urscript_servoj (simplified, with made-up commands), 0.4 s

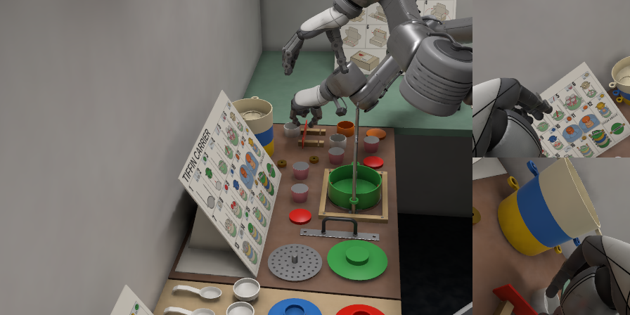R joints 55 49 -70 103 20 -83 65, 716 -263 68, 9 -39 -92, 99 0 10, 11, tips 15 31 134, 16 70 135, 7 47 80, -11 43 71. L joints 99 51 -69 112 74 -89 83, 650 61 396, 0 0 -100, -100 0 0, 104, tips 9 10 133, 25 -112 135, 6 -113 135, -11 -113 131. Torso joints 699. Base. Camera 539 1319 950, 21 -82 -53, -98 -20 -7
right: servoj([0.9608, 0.8620, -1.2224, 1.7974, 0.3559, -1.4436, 1.1353])
right: rq_move(229)
right: set_thumb([0.015, 0.031, 0.134])
right: set_index([0.016, 0.070, 0.135])
right: set_middle([0.007, 0.047, 0.080])
right: set_ring([-0.011, 0.043, 0.071])
left: servoj([1.7350, 0.8940, -1.1967, 1.9619, 1.2831, -1.5619, 1.4422])
left: rq_move(0)
left: set_thumb([0.009, 0.010, 0.133])
left: set_index([0.025, -0.112, 0.135])
left: set_middle([0.006, -0.113, 0.135])
left: set_ring([-0.011, -0.113, 0.131])
set_torso([0.699])
set_base([0.000, 0.000, 0.0000])

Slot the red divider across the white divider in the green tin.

right: servoj([0.9494, 0.8554, -1.2268, 1.7877, 0.3386, -1.4326, 1.1419])
right: set_thumb([0.015, 0.032, 0.134])
right: set_index([0.016, 0.070, 0.136])
set_base([0.000, 0.000, 0.0002])
